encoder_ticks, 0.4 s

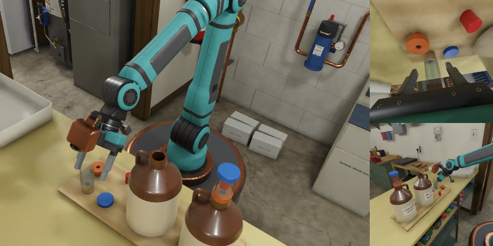R joints 26 -12 127 17 28 -25, 592 -225 874, 62 -15 -77, 24 97 0, 70. Camera 1217 46 1591, -79 -5 -61, -17 98 14
2344,1906,3489,2244,2362,1768,70

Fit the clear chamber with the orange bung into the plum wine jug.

2339,1928,3485,2251,2342,1764,70
